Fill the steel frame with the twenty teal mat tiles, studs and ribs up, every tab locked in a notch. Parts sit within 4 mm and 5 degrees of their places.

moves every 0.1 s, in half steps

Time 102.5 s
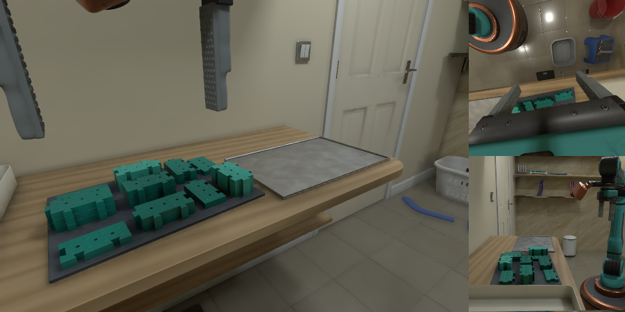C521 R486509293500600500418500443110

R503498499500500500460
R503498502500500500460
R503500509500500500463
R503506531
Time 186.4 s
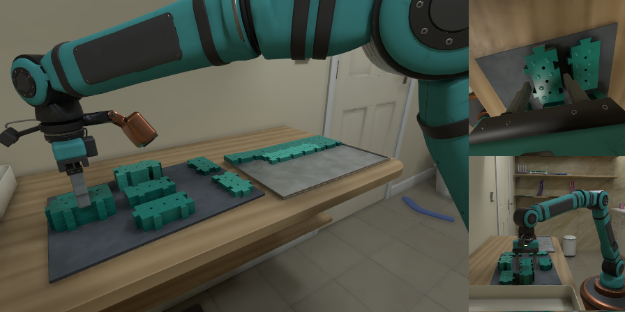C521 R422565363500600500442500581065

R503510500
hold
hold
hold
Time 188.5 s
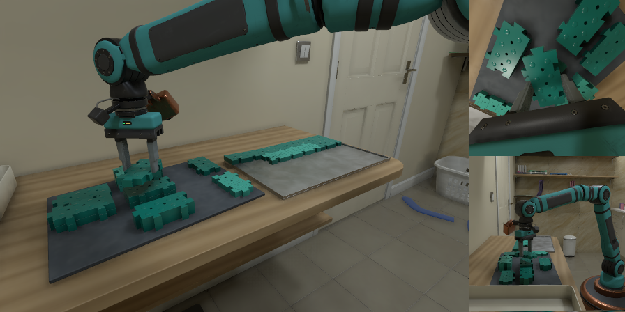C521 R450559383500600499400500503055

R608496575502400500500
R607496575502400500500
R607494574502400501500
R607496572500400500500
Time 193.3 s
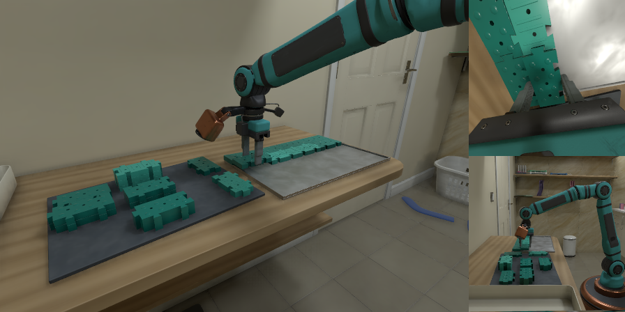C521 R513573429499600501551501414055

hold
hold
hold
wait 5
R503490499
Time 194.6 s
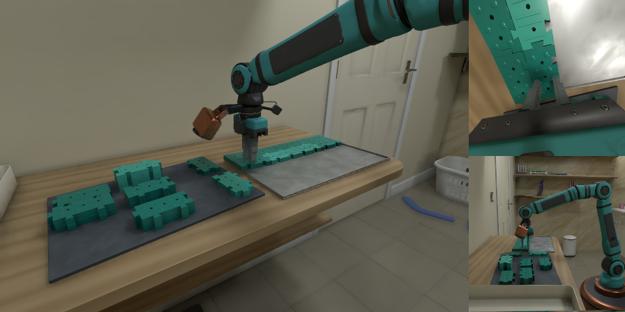C521 R512571428500600500552500415025

R473496483
R482496487
hold
R499498497
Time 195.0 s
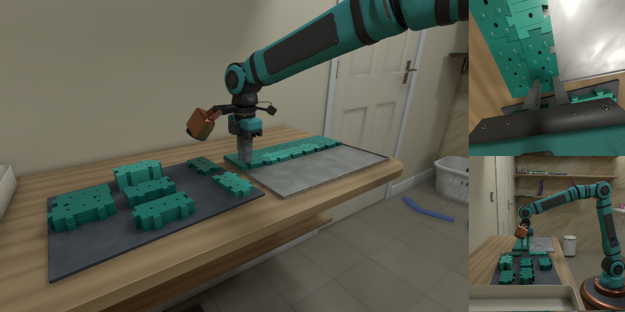C521 R508571425500600500552500415025

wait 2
R503500499
R503502499
R503506499
R501508498
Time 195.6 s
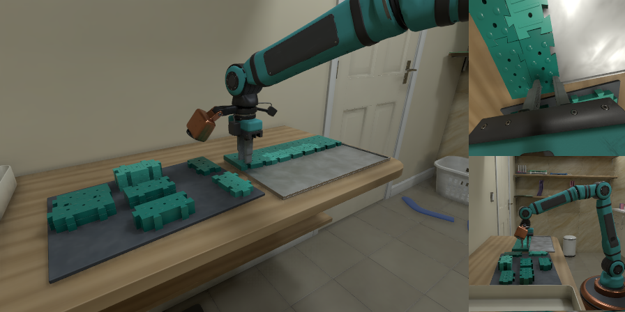C521 R508572425500600500552500415025

R501508498
R501508498
R501512498
R501516498
R501498498
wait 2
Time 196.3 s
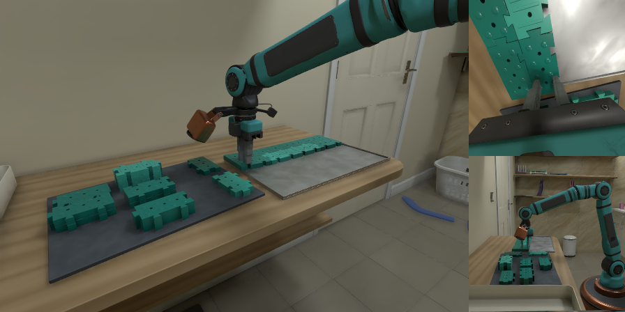C521 R508573425500600500552500415024

hold
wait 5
R500492500
R501488498
R501488498
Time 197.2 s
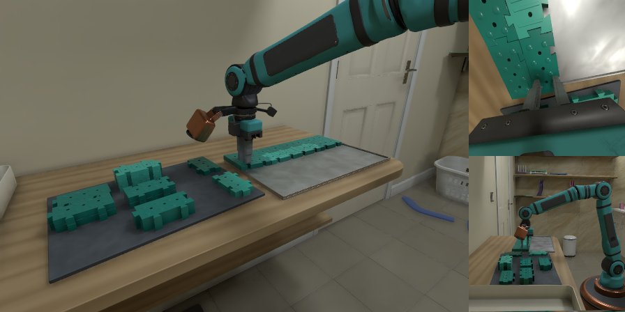C521 R508572425500600500552500415025

hold
hold
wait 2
R503498499
R503502499
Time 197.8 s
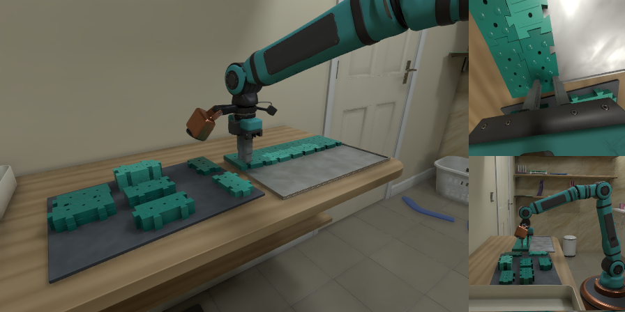C521 R508571425500600500552500415025

R503506499
R501508498
R501508498
R500508500
R500510500
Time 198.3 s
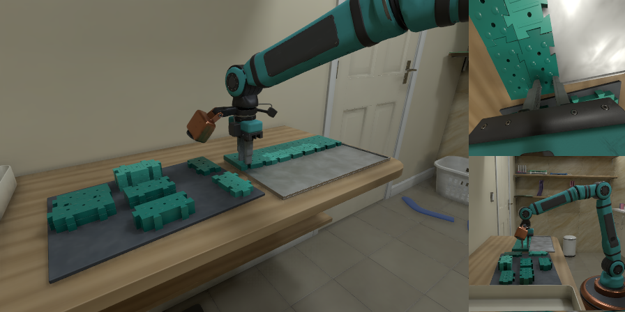C521 R508573425500600500552500415025

R500514500
hold
R500498500
hold
hold
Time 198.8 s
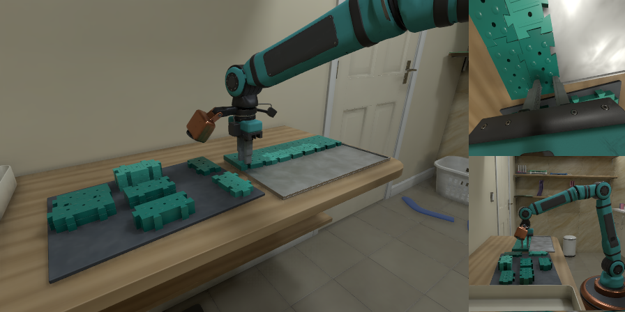C521 R508573426500600500552500415024

hold
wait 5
R501494498
R501488498
hold
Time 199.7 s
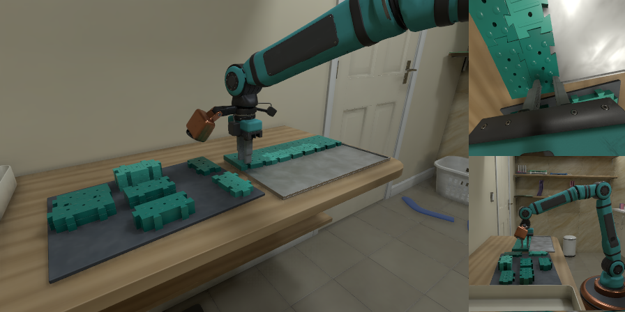C521 R508572425500600500552500415025

R503492499
hold
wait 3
R501500498
R501504498
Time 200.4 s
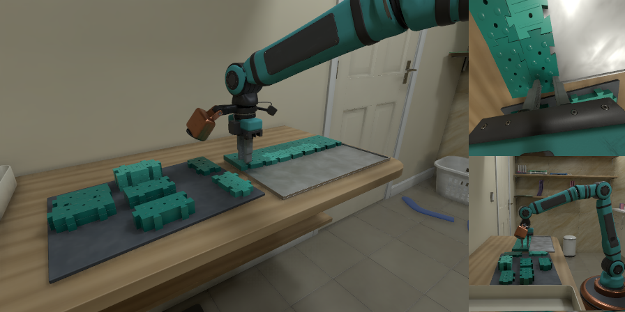C521 R508571425500600500552500415025

R501508498
R501508498
R503508499
R502510501
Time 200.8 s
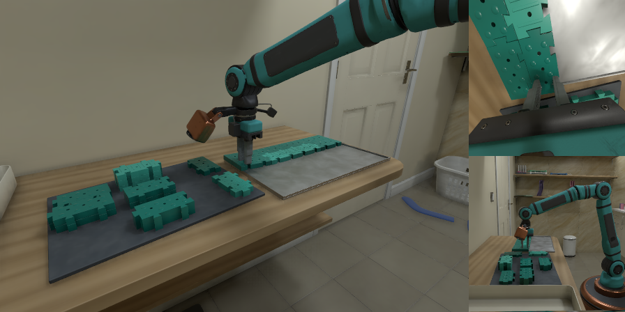C521 R508573425500600500552500415025

R502512501
R502514501
R500498500
hold
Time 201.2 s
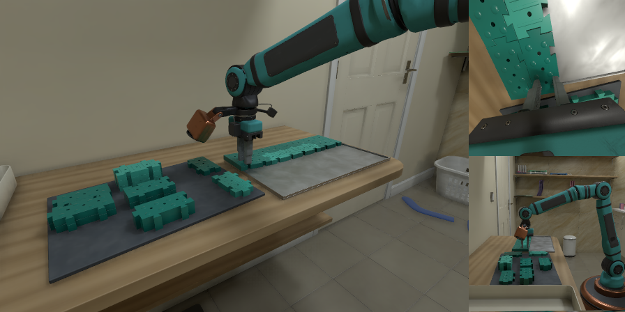C521 R508573425499600499552500415024

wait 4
R503498499
hold
hold
R503492499
R503488499
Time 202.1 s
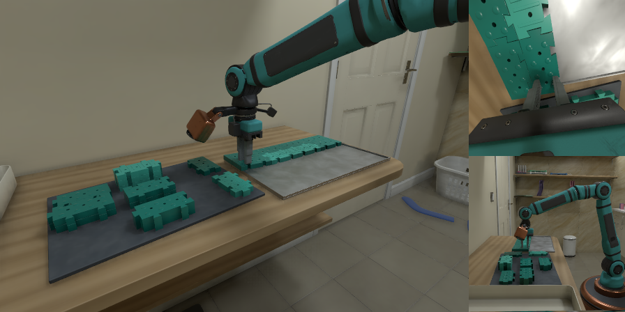C521 R508572426500600500552500415025

R501488498
R501492498
hold
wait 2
R501500498
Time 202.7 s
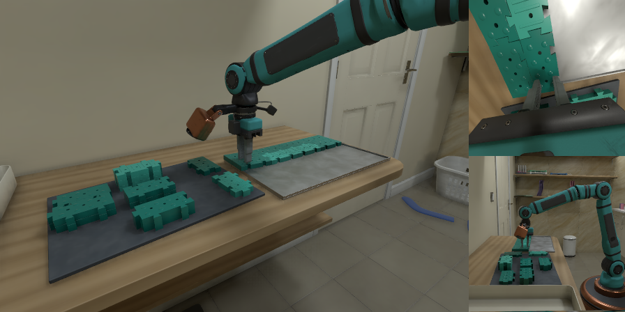C521 R508571426500600500552500415025

R501504498
R501506498
R503508499
R503508499
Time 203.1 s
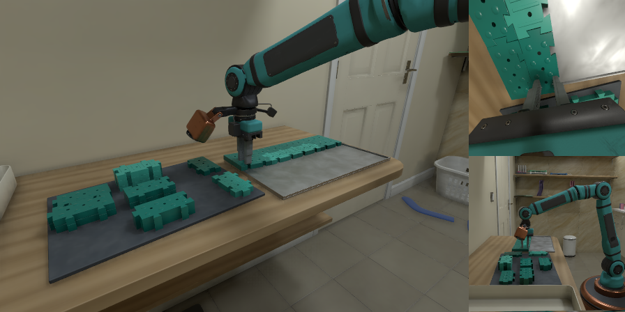C521 R508573425500600500552500415025

R503508499
R501510498
R501514498
hold
R501498498
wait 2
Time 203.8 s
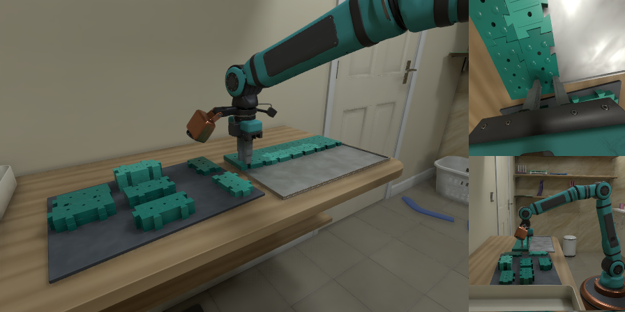C521 R508573425500600500552500415024

hold
hold
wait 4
R503490499500500500507
R498482499500500500521
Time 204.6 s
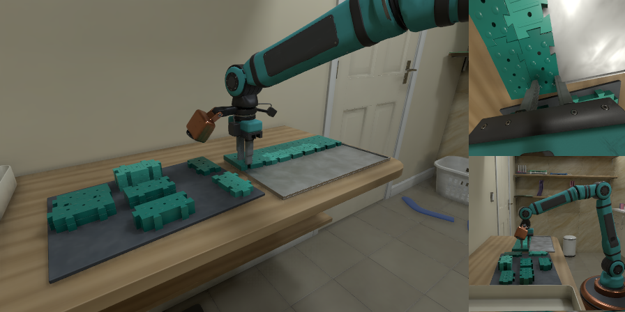C521 R508572425500600500552500415032

R478478501
R452482501
R437494504
R435500503
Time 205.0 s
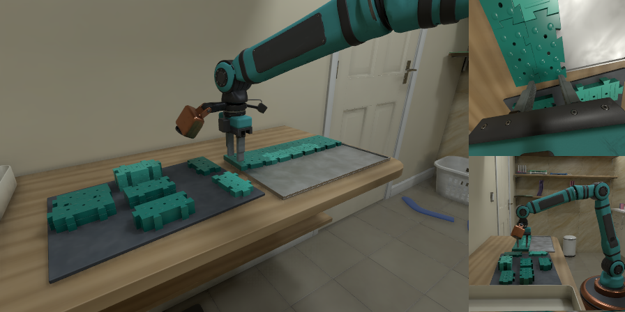C521 R499570426500600500552500415046

R457506502
R481508500
R498512499
R501516498
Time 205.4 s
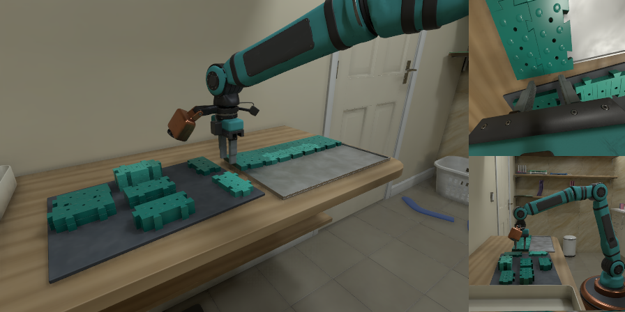C521 R495572426500600500552500415046

R501518498
R503516499
R506508501
R510502503
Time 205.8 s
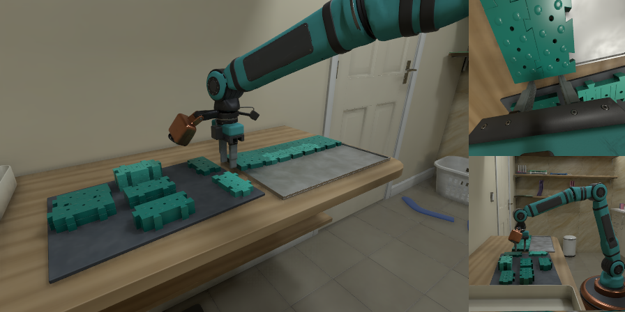C521 R496575426500600500552500415046

R511498505
R511496505
R511496502
R512498503
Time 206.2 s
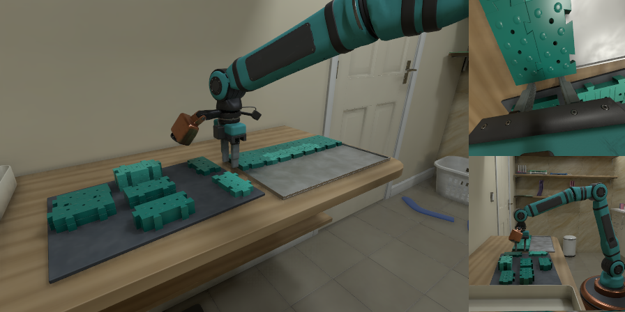C521 R497575427500600500552500415046

R512498503
R511498505
hold
hold
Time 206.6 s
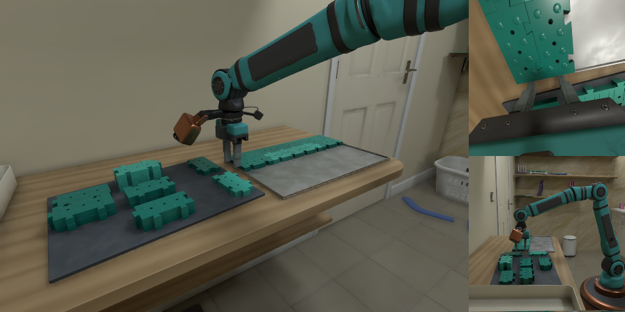C521 R498575427500600500552500415046

R501496498
R499494497
R498486496
R498480499
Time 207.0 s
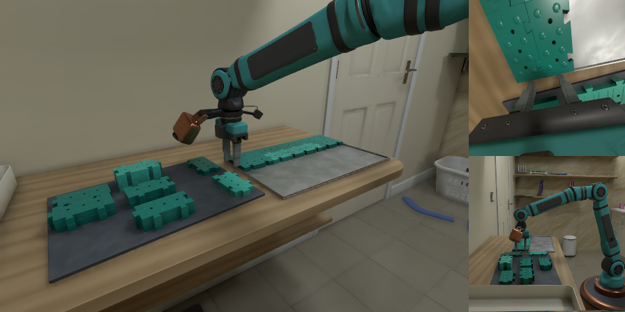C521 R498574427500600500552500415046

R500476500
R501478498
R501484498
hold
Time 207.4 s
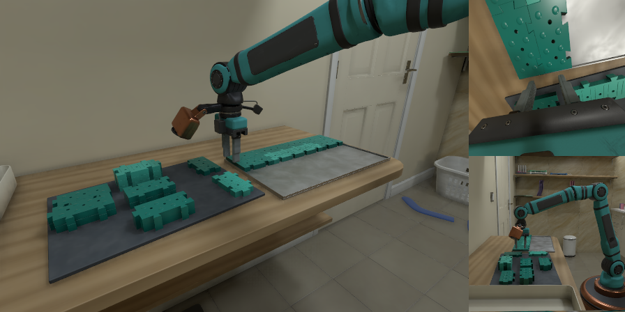C521 R498571427500600500552500415046

hold
R503498499
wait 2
R496486495500500500519
R487472487
R465454469
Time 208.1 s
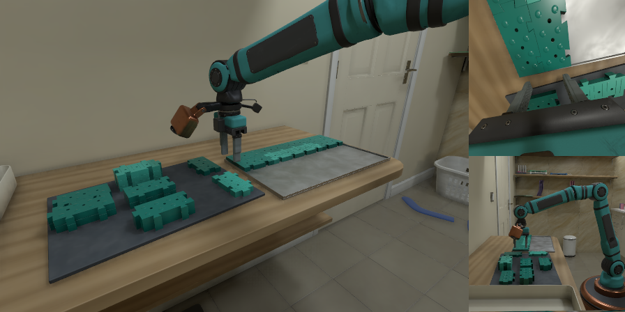C521 R497569427500600500552500415062

R442448449
R415454425500498500500
R397468412500496500500
R386484402500496500500
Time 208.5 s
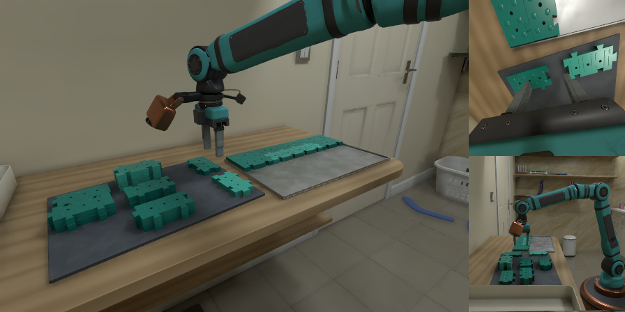C521 R483561415500600500553500415065

R383494401500496500500
R385498398
R384496399499496502500
R385498399499496502500
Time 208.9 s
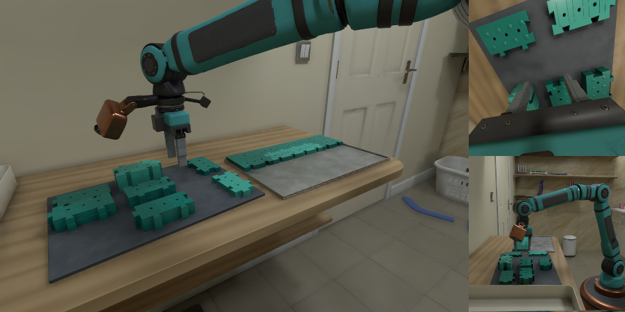C521 R461560396501600500555500416065

R384498400499496502500
R382498400499496502500
R384498400499496502500
R389500404499496502500
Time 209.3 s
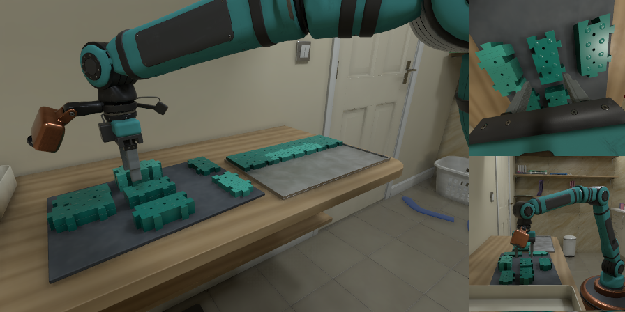C521 R439560378501600500557500418065

R398502412
R419508431499498502500
R444512451
R471512472
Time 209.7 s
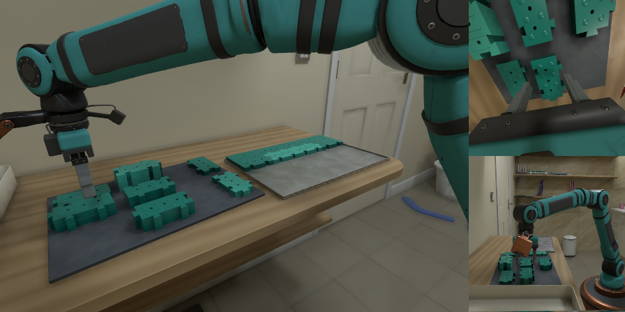C521 R423562365501600500558500418065

R488508489
hold
R501500498
hold
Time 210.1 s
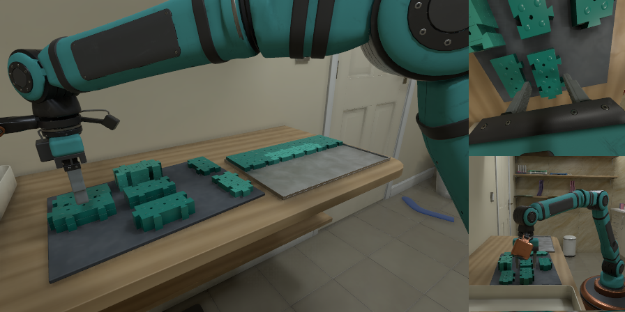C521 R421564363500600500558500419065

hold
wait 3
R504496501
hold
hold
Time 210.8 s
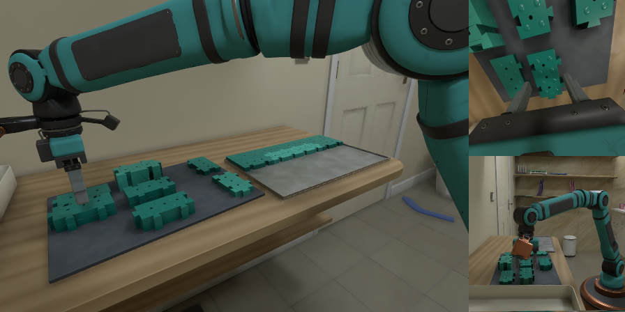C521 R422564363500600500558500419065

hold
R503504500
R503512500
R504520501
R503524502
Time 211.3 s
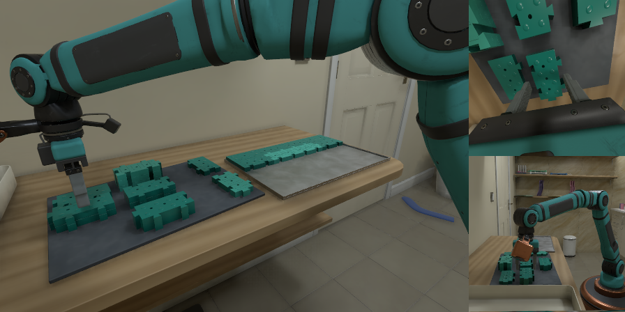C521 R422566363500600500558500419065

R502524501
R501522498
R503516500
R503510500
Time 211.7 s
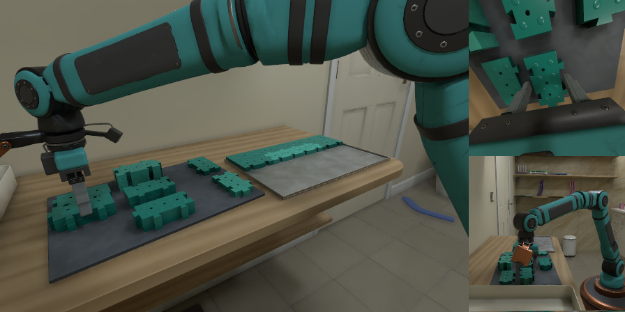C521 R422570363500600500558500419065

R503504500
hold
R503498500
R503498500500500500482
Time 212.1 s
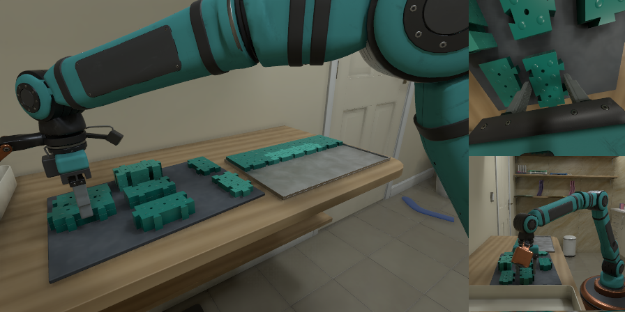C521 R422571363500600500558500419065

hold
hold
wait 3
R503486500
R506472502500502500500
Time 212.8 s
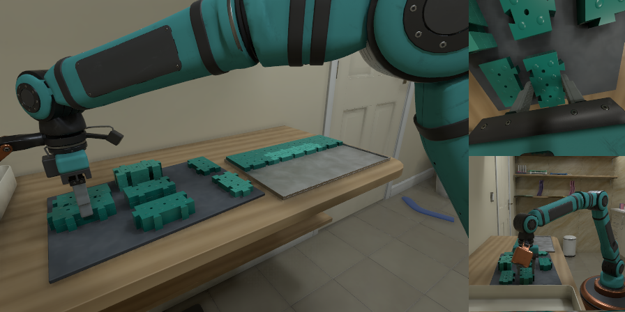C521 R422571363500600500558500419055

R519456508500514500500
R536448518500530500500
R563456532500554500500
R586468547502576501500
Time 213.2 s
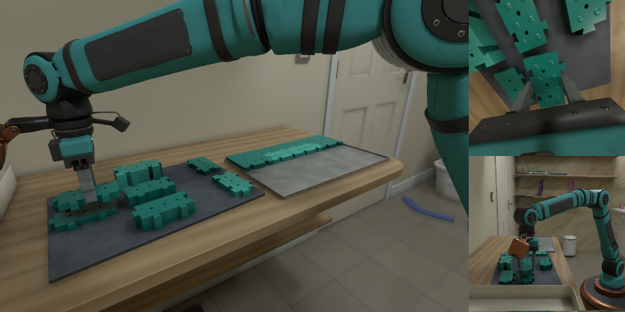C521 R427564366500600500543500410055

R604484556502592501500
R613490559502600501500
R618496561500604500500
R619496561500604498500
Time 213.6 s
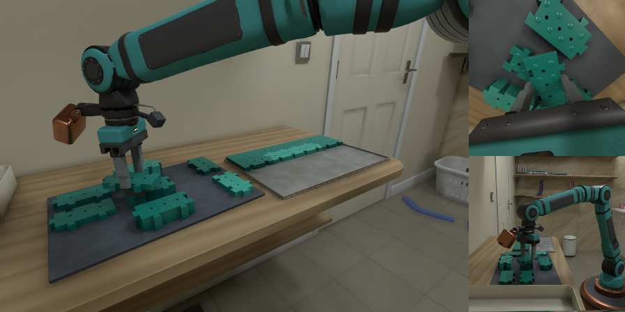C521 R444562376500600500491500400055

R619496562502604498500
R618496561502604499500
R619496564502606499500
R619496563502606499500
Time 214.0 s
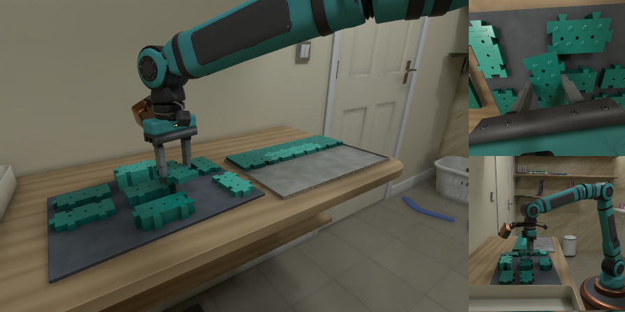C521 R468562388499600500424499435055

R618498562501604498500
R619498562501604498500
R620496562501604498500
R619496564500604498500
